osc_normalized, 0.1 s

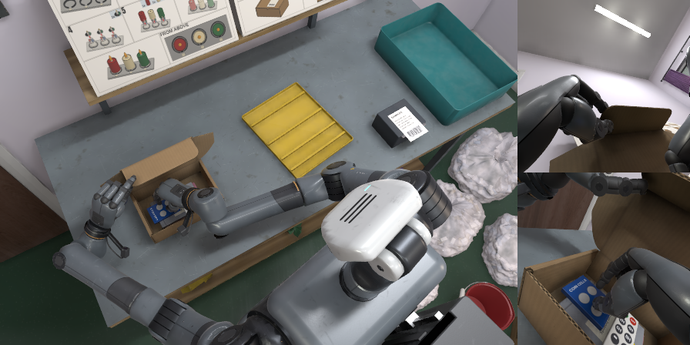R 566 122 54, 24 20 -95, 94 17 28, 5, tips 17 32 124, 25 61 125, 6 44 75, -13 40 67. L 602 173 217, 35 -93 7, 13 -2 -99, 0, tips 18 -38 123, 25 -61 127, 6 -45 63, -14 -43 56. Base. Camera 59 226 1189, 32 -30 -90, -64 -76 3

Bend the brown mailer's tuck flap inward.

[0.000, 0.000, 0.000, 0.000, 0.000, 0.000, 0.61, 0.000, 0.000, 0.000, 0.000, 0.000, 0.000, 0.000, 0.000, 0.000, 0.000, 0.000, 0.000, -0.003, 0.002, -0.034, 0.000, 0.023, -0.002, 1.00, -0.001, 0.008, -0.001, 0.003, -0.011, 0.001, 0.000, 0.000, 0.000, 0.000, 0.000, 0.000, 0.000, 0.000, 0.000]
